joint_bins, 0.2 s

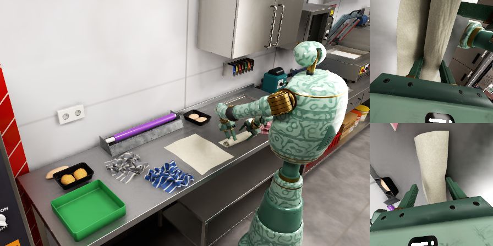R joints 29 18 -75 103 31 -101 16, 387 -37 36, 56 0 -83, -83 -1 -56, 71. L joints 59 4 -83 42 127 -118 -12, 398 81 36, -56 -1 -83, -83 -1 56, 40. Torso joints 550. Base. Camera -657 1504 1105, 64 -60 -48, -67 -74 3

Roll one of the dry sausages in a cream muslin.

127 128 127 128 127 128 129 158 128 128 128 128 128 128 128 87 128 128 128 128
